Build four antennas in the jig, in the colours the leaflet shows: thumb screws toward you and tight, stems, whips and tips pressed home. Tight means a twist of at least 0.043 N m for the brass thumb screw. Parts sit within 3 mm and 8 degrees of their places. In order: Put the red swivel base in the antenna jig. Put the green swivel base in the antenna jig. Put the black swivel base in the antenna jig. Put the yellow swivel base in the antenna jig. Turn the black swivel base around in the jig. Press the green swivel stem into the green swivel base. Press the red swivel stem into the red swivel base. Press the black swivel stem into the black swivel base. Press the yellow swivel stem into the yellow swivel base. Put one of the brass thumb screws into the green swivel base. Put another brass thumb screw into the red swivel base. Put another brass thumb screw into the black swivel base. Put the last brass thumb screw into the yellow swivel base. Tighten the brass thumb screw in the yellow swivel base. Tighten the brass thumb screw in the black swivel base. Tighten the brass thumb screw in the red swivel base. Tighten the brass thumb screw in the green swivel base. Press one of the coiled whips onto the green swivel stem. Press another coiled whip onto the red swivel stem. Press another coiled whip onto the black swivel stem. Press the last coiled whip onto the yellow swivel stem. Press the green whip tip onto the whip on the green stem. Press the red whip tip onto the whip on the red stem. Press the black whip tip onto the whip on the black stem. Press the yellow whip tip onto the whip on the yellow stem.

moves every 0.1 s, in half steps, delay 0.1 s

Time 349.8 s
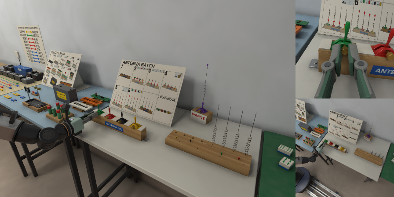C524 R431604435556500583582492444010e378592383

R500500500596500639500
R500500500596500639500
R500500500595500640500
R500500500595500640500
R500500500589500634500
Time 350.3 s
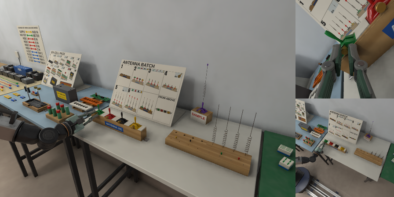C524 R431604435556500583534591477010e378592383

R500500500566500599500
R500500500539500558500
hold
hold
hold
